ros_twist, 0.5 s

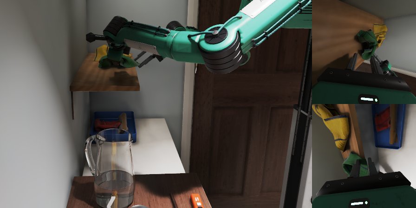R 562 -287 352, 77 0 -64, -64 0 -77, 24. L 649 -108 406, 1 -85 -53, -26 -51 82, 40. Base. Camera 639 1175 618, -10 -95 -30, -99 10 2

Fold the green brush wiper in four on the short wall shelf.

right_twist: {linear: {x: 0.003, y: -0.001, z: 0.018}, angular: {x: -0.01, y: 0.00, z: 0.00}}
right_gripper: {position: 0.017}
left_twist: {linear: {x: 0.000, y: 0.000, z: 0.000}, angular: {x: 0.00, y: 0.00, z: 0.00}}
left_gripper: {position: 0.040}
cmd_vel: {linear: {x: 0.000, y: 0.000}, angular: {z: 0.000}}
